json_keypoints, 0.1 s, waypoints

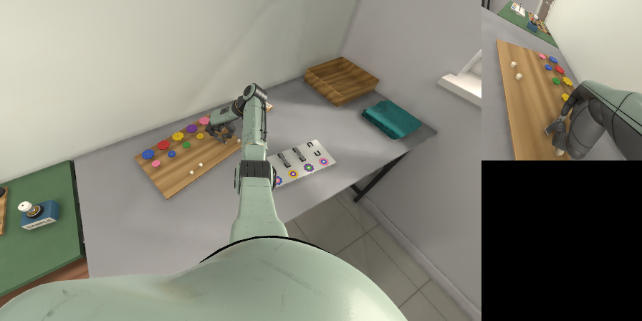R 647 376 32, -2 8 -100, -26 96 8, 6, tips 22 39 129, 24 74 131, 8 53 90, -13 48 80. Base. Head 24 54. Camera 97 30 741, 54 24 -81, 41 -91 0
{"arm": {"points": [650.0, 366.3, 151.4, 650.6, 363.5, 30.8, 643.8, 388.2, 32.9], "thumb": [22.4, 38.7, 129.0], "index": [23.8, 74.1, 130.7], "middle": [8.2, 52.9, 89.8], "ring": [-13.4, 48.5, 79.9]}, "base": [0.0, 0.0, 0.000], "head": [0.420, 0.944]}

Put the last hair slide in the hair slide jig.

{"arm": {"points": [649.6, 367.2, 141.5, 649.8, 363.8, 20.8, 643.6, 388.6, 22.9], "thumb": [21.9, 38.9, 129.0], "index": [23.9, 73.8, 130.6], "middle": [8.2, 52.9, 89.9], "ring": [-13.4, 48.9, 79.1]}, "base": [0.3, 0.0, 0.000], "head": [0.410, 0.942]}
